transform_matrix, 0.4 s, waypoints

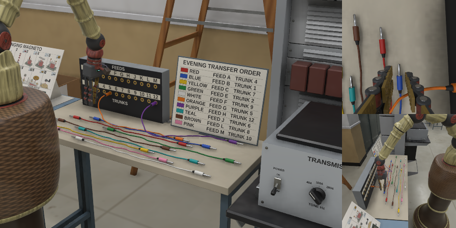R 619 262 92, -5 13 -99, 99 11 -4, 22. Base. Camera -649 -1320 803, 70 61 -36, 65 -76 -1
matrix: -0.108 0.993 -0.054 0.619 0.984 0.115 0.134 0.262 0.139 -0.039 -0.990 0.092; gripper: 0.022
base: 0.000 0.000 0.000

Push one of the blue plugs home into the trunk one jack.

matrix: -0.112 0.992 -0.052 0.616 0.984 0.118 0.137 0.269 0.142 -0.036 -0.989 0.039
